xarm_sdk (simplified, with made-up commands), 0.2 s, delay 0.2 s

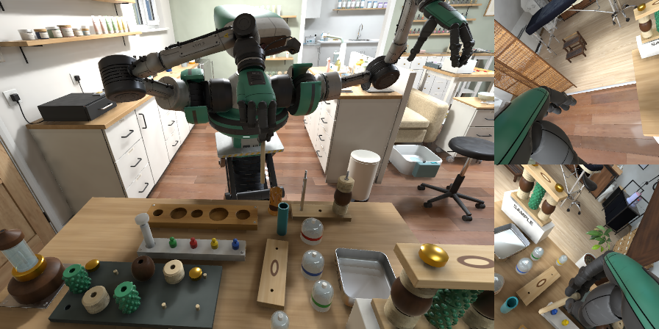R 468 -45 312, 0 0 -100, 100 -1 0, 1, tips 16 38 124, 24 53 125, 6 55 125, -10 43 56, -22 41 51. L 342 448 431, 0 0 -100, -95 -30 0, 96, tips 15 12 123, 21 -106 124, 4 -106 125, -13 -107 122, -28 -104 102. Base. Camera 949 -157 530, -85 13 -51, 17 99 -2
right.set_servo_cartesian([468.2, -44.6, 311.8, 179.8, -0.1, 89.7])
right.set_gripper_position(7)
right.move_thumb(15.6, 38.0, 124.0)
right.move_index(23.7, 52.7, 125.0)
right.move_middle(6.4, 54.8, 125.3)
right.move_ring(-10.2, 43.3, 56.1)
right.move_little(-21.6, 41.5, 50.8)
left.set_servo_cartesian([342.0, 447.7, 430.9, -180.0, 0.2, -72.7])
left.set_gripper_position(850)
left.move_thumb(15.1, 12.0, 123.1)
left.move_index(21.1, -105.7, 124.2)
left.move_middle(4.0, -106.2, 125.3)
left.move_ring(-12.5, -106.9, 121.5)
left.move_little(-28.1, -104.4, 102.2)
base.move(0.0, 0.0, 0.0)

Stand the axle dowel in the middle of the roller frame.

right.set_servo_cartesian([438.3, 54.1, 327.3, 179.6, -0.3, 92.0])
right.set_gripper_position(0)
right.move_thumb(15.1, 44.3, 122.0)
right.move_index(23.8, 51.5, 124.9)
right.move_middle(5.9, 49.9, 122.6)
right.move_ring(-10.3, 43.6, 55.9)
right.move_little(-21.5, 41.5, 51.2)
left.set_servo_cartesian([342.1, 447.6, 431.1, -180.0, 0.2, -72.7])
base.move(0.1, 0.1, 0.0)
